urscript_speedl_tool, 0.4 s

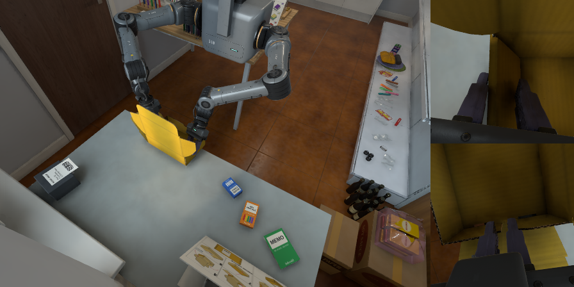R -244 860 780, 26 95 -18, -56 -1 -83, 16. L -63 881 639, -29 81 -52, -75 15 65, 37. Base. Camera 1705, 5 79 61, 100 -6 0

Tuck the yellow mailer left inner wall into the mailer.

speedl(in_tool([0.000, 0.000, 0.000, 0.00, 0.00, 0.00]), a=5) # right
rq_move(207) # right
speedl(in_tool([-0.003, -0.024, -0.004, 0.23, -0.07, -0.21]), a=5) # left
rq_move(221) # left
set_base([0.000, 0.000, 0.000])
